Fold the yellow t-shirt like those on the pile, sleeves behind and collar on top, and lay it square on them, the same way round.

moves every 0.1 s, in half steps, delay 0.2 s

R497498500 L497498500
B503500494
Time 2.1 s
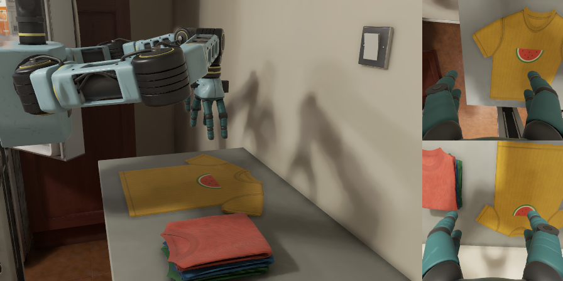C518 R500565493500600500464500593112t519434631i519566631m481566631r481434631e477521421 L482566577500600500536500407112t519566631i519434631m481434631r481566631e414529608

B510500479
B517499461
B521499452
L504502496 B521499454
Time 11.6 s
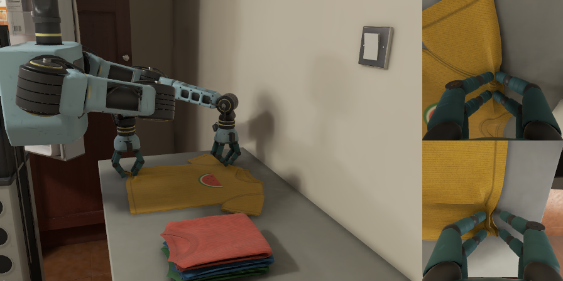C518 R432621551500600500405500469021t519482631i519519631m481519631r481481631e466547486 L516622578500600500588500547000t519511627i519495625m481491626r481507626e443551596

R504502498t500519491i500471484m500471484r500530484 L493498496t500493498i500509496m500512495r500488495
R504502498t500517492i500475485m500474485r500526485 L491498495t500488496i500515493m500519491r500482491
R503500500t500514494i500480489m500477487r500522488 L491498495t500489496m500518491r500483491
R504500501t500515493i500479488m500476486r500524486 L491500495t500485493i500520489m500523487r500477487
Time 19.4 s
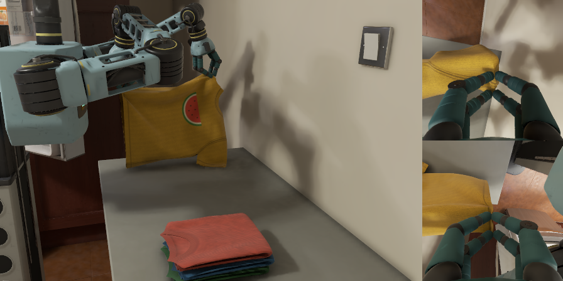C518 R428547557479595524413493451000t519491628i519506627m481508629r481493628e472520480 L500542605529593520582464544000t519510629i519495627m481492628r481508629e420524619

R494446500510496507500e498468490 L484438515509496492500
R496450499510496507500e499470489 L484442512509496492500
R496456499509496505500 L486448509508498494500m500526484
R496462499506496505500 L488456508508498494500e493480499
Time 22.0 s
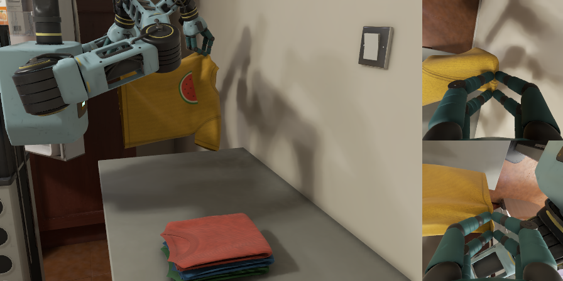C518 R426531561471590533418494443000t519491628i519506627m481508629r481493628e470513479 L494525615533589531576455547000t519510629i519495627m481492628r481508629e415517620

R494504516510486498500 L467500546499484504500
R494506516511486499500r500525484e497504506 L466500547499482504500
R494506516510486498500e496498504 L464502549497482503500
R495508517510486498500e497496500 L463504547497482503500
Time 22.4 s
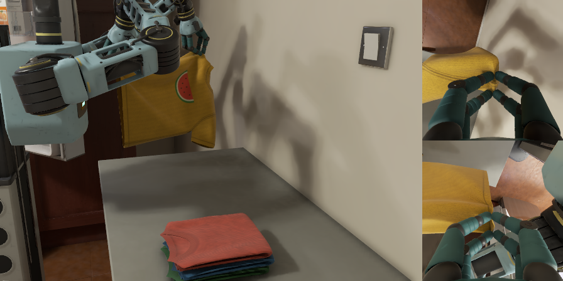C518 R425532563469589535422497438000t519491628i519506627m481508629r481494628e470514480 L489525622529590533573457554000t519510629i519495627m481492628r481508629e413518621

R497510516510486498500 L463506547496482504500
R496514513510486498500 L464508546495482503500
R498518511510488498500 L466516544494482500500
R498524511508488497500 L466526542494484500500
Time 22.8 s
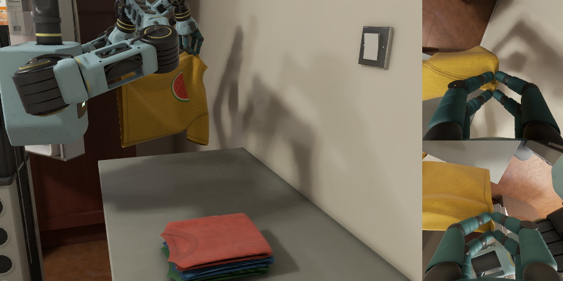C518 R424534567467587537428502431000t519491628i519506627m481508629r481494628e469514481 L482526632523592533567461563000t519510629i519495627m481492628r481508629e408519623

R499530510508488497500 L467538537494484500500
R499534510507488495500 L467544534494484500500
R500536508507490498500 L469548531494486500500
R502536507505492497500 L472548528494486500500
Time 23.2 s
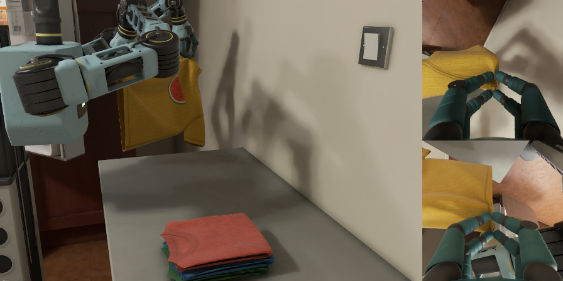C518 R424538569466586538433506426000t519491628i519506627m481508629r481494628e470516481 L478531638520593532561463570000t518510629i519495627m481492628r481508629e404522624

R503534505505492497500 L476544524494488500500
R503530503505492497500 L480538520497490500500
R500520500 L485526511
L490512505500496500500
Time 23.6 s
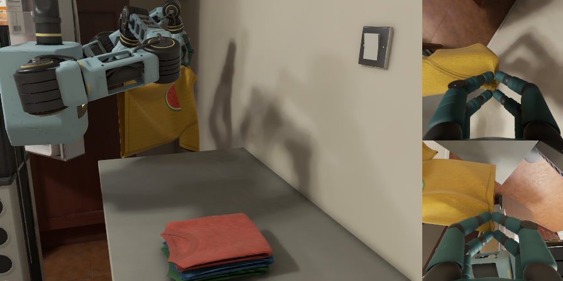C518 R425544571465585539437510423000t519491628i519506627m481508629r481494628e471520481 L473540644517594530556465576000t518510629i519495627m481492628r481508629e398525626

hold
hold
hold
hold
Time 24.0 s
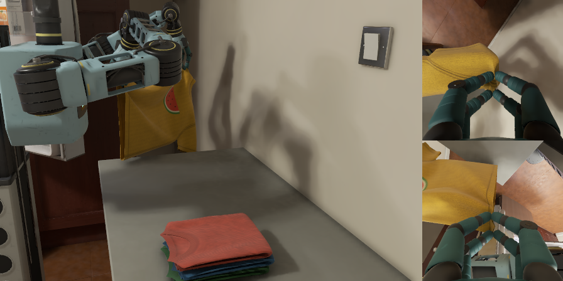C518 R425546571465585540438511422000t519491628i519506627m481508629r481494628e471522481 L472542645516594530554466577000t518510629i519495627m481493628r481508629e395526626

hold
hold
hold
hold
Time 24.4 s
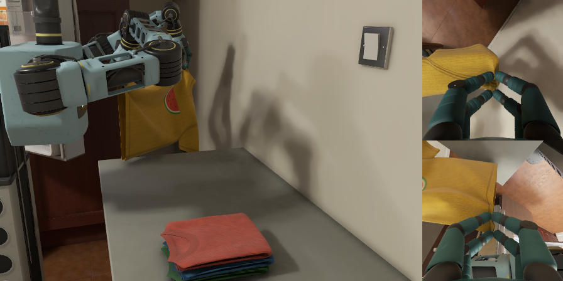C518 R425546571465585540438511422000t519491628i519506627m481508629r481494628e471522481 L472542645516594530554466577000t518510629i519495627m481493628r481508629e395526626

hold
hold
hold
hold
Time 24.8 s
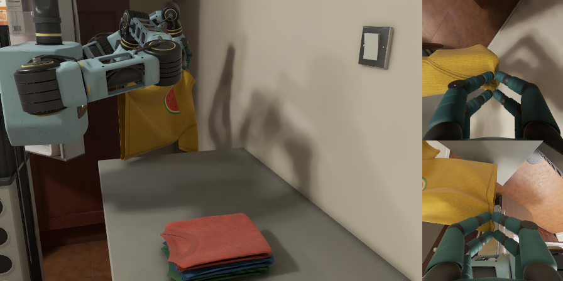C518 R425546571465585540438511422000t519491628i519506627m481508629r481494628e471522481 L472542645516594530554466577000t518510629i519495627m481493628r481508629e395526626

hold
hold
hold
hold
hold
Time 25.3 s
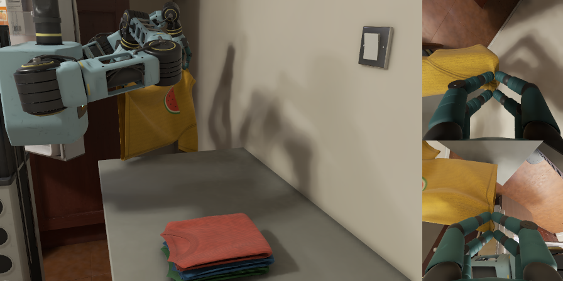C518 R425546571465585540438511422000t519491628i519506627m481508629r481494628e471522481 L472542645516594530554466577000t518510629i519495627m481493628r481508629e395526626

R498500496 L500498494
R500500492497502500500 L506502487500502500500
R499500489 L512504478500504500500
R499502483494504500500 L518506471500506500500
R499502480494504500500 L524508465500508500500
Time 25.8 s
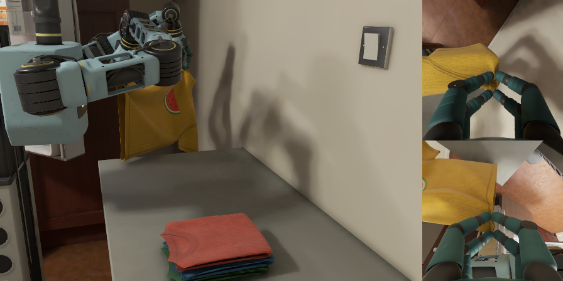C518 R425546571465585539438510422000t519491628i519506627m481508629r481494628e471522481 L473543644516594530554466577000t518510629i519495627m481493628r481508629e396526626

R500504479493506502500 L526508462499508499500
R500504476493506502500 L527510457499510499500
R501506474492506500500 L529510453499510499500
R501508472490506502500 L531512450500510500500e522494496
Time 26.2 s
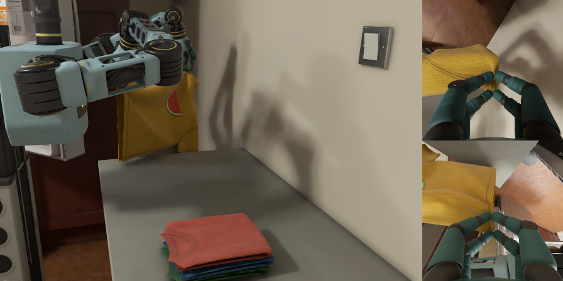C518 R425547568466586537436507424000t519491628i519506627m481508629r481494628e472521480 L477544639518594529557466574000t518510629i519495627m481493628r481508629e398526626

R503508470490508502500 L532512446500510500500
R504510469490508502500 L535512443500510500500
R505510470489508501500 L536512438499512499500
R505512467489508501500 L539514435499512499500
